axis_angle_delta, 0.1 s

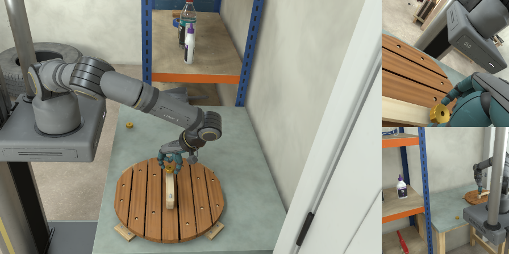R 409 -144 80, 1 0 -100, -87 49 0, 19, tips 13 17 104, 13 62 105, 5 37 62. Base. Camera 379 -878 759, 9 81 -58, 100 -6 7

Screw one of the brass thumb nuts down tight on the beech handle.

position: 0.1 0.2 0.1; rotation: -0.01 0.02 1.00 26.5; gripper: 1.9; thumb: 0.0 0.0 0.0; index: 0.0 -0.1 0.0; middle: 0.0 0.0 0.1
base: 0.0 0.0 0.0
